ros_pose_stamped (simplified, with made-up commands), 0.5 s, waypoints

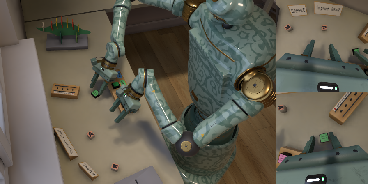R 563 -201 45, 53 25 -81, 43 -90 0, 49. L 540 12 114, 58 4 -81, 5 -100 -1, 49. Base. Camera 777 718 1147, -27 -58 -76, -93 35 6
right_pose: {position: {x: 0.5628, y: -0.2012, z: 0.0452}, orientation: {x: -0.929, y: -0.208, z: -0.298, w: 0.068}}
right_gripper: {position: 0.0486}
left_pose: {position: {x: 0.5403, y: 0.0120, z: 0.1137}, orientation: {x: -0.952, y: -0.020, z: -0.305, w: 0.014}}
left_gripper: {position: 0.0485}
base: {forward: 0.0000, left: 0.0000, turn_left: 0.000}

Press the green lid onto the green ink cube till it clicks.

right_pose: {position: {x: 0.5664, y: -0.2031, z: 0.0192}, orientation: {x: -0.929, y: -0.207, z: -0.300, w: 0.068}}
left_pose: {position: {x: 0.5407, y: 0.0116, z: 0.1137}, orientation: {x: -0.952, y: -0.015, z: -0.304, w: 0.013}}
base: {forward: -0.0001, left: 0.0001, turn_left: 0.000}
